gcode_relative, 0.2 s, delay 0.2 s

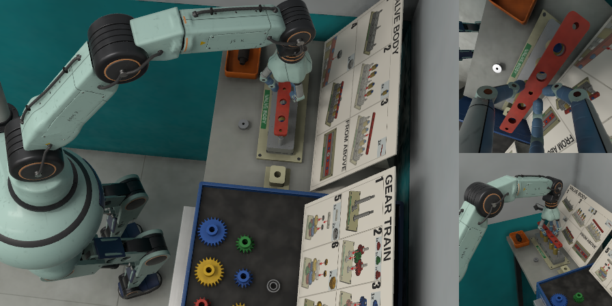R 548 -84 124, 0 0 -100, 87 -50 0, 28, tips 0 -28 146, 14 13 143, -14 13 143. Base. Camera 170 -748 1458, 13 39 -91, 92 -40 -4

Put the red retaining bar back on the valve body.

G91 G1 X0.0 Y0.0 Z0.0 A0.0 B0.0 C0.0 S13.2
